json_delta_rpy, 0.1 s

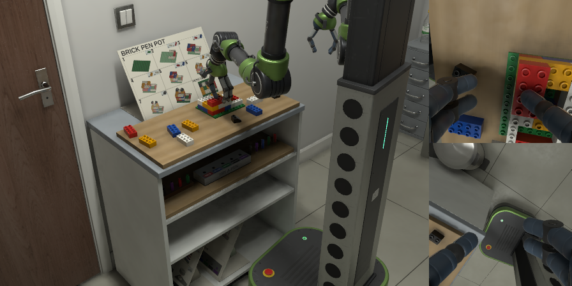R 285 -396 205, 0 0 -100, -87 -50 0, 46, tips 0 -32 145, 12 31 147, -12 31 147. L 466 41 103, -14 2 -99, 98 -15 -14, 44, tips 0 29 144, 12 -32 147, -12 -31 147. Base. Camera -683 1331 930, 58 -63 -51, -75 -66 -3

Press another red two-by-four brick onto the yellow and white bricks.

{"right": {"grip": 0.37}, "left": {"position": {"x": -0.3, "y": -0.2, "z": -1.7}, "grip": 0.38, "thumb": {"thumb_x": 0.0, "thumb_y": 1.6, "thumb_z": 1.2}}}
